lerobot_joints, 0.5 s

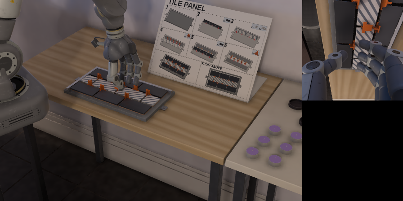R joints -3 19 1 131 -20 31 -16, 470 7 90, 7 -8 -99, 92 39 4, 23, tips 0 -24 176, 30 22 178, 0 22 178, -30 22 178. Torso joints 745. Base. Camera -239 -1129 906, 49 67 -56, 80 -60 -2
{"j1.pos": -2.9, "j2.pos": 18.6, "j3.pos": 1.4, "j4.pos": 131.4, "j5.pos": -19.8, "j6.pos": 31.0, "j7.pos": -15.9, "grip.pos": 15, "thumb_x.pos": 0.0, "thumb_y.pos": -23.7, "thumb_z.pos": 175.8, "index_x.pos": 30.3, "index_y.pos": 21.9, "index_z.pos": 177.8, "middle_x.pos": 0.0, "middle_y.pos": 22.3, "middle_z.pos": 178.4, "ring_x.pos": -30.3, "ring_y.pos": 21.8, "ring_z.pos": 177.7, "t1.pos": 745.1, "forward.pos": 0.0, "left.pos": 0.0, "turn_left.pos": 0.0}

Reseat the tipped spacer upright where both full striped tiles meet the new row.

{"j1.pos": 6.9, "j2.pos": 18.8, "j3.pos": 12.9, "j4.pos": 130.1, "j5.pos": -19.7, "j6.pos": 33.5, "j7.pos": -50.5, "grip.pos": 15, "thumb_x.pos": 0.0, "thumb_y.pos": -23.8, "thumb_z.pos": 175.7, "index_x.pos": 30.3, "index_y.pos": 22.1, "index_z.pos": 177.8, "middle_x.pos": 0.0, "middle_y.pos": 21.9, "middle_z.pos": 178.4, "ring_x.pos": -30.3, "ring_y.pos": 21.5, "ring_z.pos": 177.2, "t1.pos": 745.1, "forward.pos": 0.1, "left.pos": 0.0, "turn_left.pos": 0.0}
